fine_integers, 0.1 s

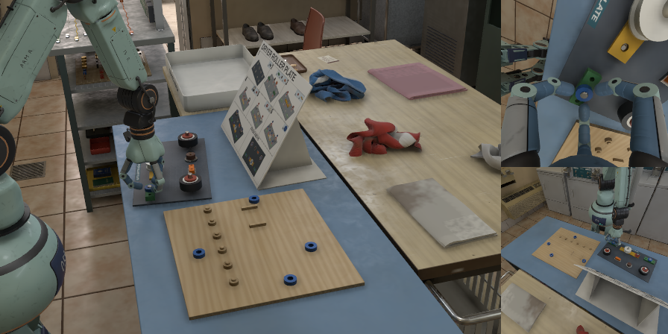R 329 227 887, 0 0 -100, 99 -13 0, 34, tips 0 -25 132, 21 13 132, -22 12 133. Base. Camera 260 -1212 1685, 20 86 -47, 97 -25 -4
32925,22698,88709,-23591,-20688,-20,3372,0,-2496,13229,2147,1257,13234,-2162,1204,13274,0,0,0

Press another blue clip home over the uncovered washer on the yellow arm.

33171,22554,90189,-23590,-20689,-22,3538,0,-2650,13230,2264,1323,13232,-2276,1312,13271,-6,-1,2
